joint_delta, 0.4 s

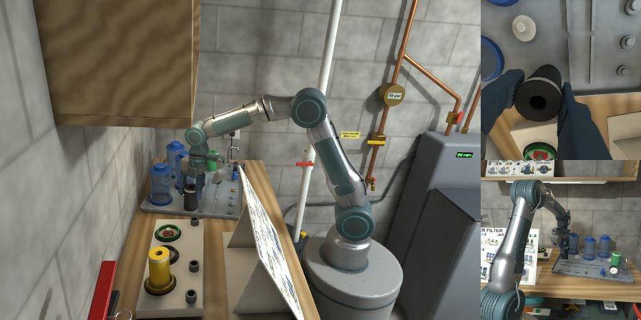R joints -11 25 93 0 62 -79, 579 106 72, 0 0 -100, -100 -1 0, 54. Torso joints 61. Base. Camera 51 1014 720, 34 -84 -42, -91 -40 7

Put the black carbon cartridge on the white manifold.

R499497493500511500492 B500500500
